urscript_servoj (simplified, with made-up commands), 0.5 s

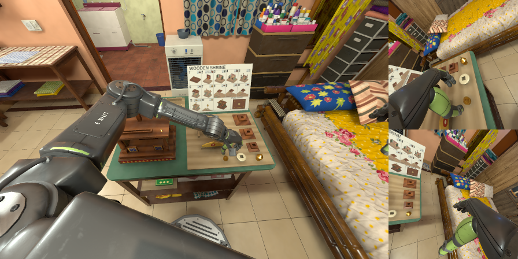R joints 104 73 -68 124 -101 101 -119, 410 -322 1182, 0 0 -100, 96 -26 0, 96, tips 15 -12 123, 21 106 124, 4 106 125, -13 107 122, -28 104 102. L joints 83 22 -111 98 50 -39 51, 469 -36 862, -1 -1 -100, -67 74 -1, 56, tips 15 -11 124, 24 -82 125, 6 -82 125, -10 -40 66, -21 -39 60. Torso joints 453. Base. Head 18 50. Camera 97 21 1417, 61 20 -77, 31 -95 0
right: servoj([1.8085, 1.2696, -1.1913, 2.1588, -1.7659, 1.7575, -2.0739])
right: rq_move(0)
right: set_thumb([0.015, -0.012, 0.123])
right: set_index([0.021, 0.106, 0.124])
right: set_middle([0.004, 0.106, 0.125])
right: set_ring([-0.013, 0.107, 0.122])
right: set_little([-0.028, 0.104, 0.102])
left: servoj([1.4537, 0.3777, -1.9288, 1.7098, 0.8750, -0.6763, 0.8842])
left: rq_move(107)
left: set_thumb([0.015, -0.011, 0.124])
left: set_index([0.024, -0.082, 0.125])
left: set_middle([0.006, -0.082, 0.125])
left: set_ring([-0.010, -0.040, 0.066])
left: set_little([-0.021, -0.039, 0.060])
set_torso([0.453])
set_base([0.000, 0.000, 0.0000])
set_head([0.3144, 0.8741])

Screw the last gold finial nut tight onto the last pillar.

right: servoj([1.8056, 1.2712, -1.1930, 2.1595, -1.7679, 1.7547, -2.0742])
left: servoj([1.2719, 0.2786, -1.8041, 1.7119, 0.5365, -1.1500, 1.4828])
left: rq_move(108)
left: set_thumb([0.015, -0.011, 0.125])
left: set_middle([0.006, -0.083, 0.125])
left: set_little([-0.021, -0.039, 0.059])
set_base([0.000, 0.000, -0.0005])
